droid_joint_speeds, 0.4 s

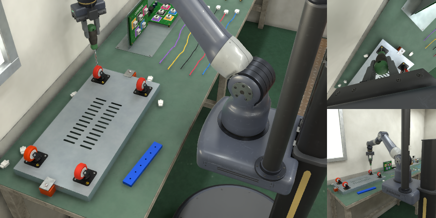R joints 11 57 40 0 84 -156, 668 -117 192, 0 0 -100, -58 -82 0, 31. Torso joints 582. Base. Camera -57 944 1049, 27 -66 -70, -92 -39 0

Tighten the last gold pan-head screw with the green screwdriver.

[0.00, 0.00, 0.03, -0.01, -0.02, -0.18, 0.81, 0.000, 0.000, 0.000, 0.000]
